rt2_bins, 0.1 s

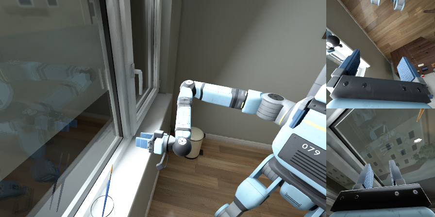R 661 -477 230, 69 -72 -6, 70 64 32, 42. L 429 -56 492, 0 0 -100, 0 100 0, 94. Camera 855 -43 702, -47 -69 -55, -84 54 5

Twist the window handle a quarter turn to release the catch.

0 116 117 136 122 130 132 142 128 128 128 128 128 128 0
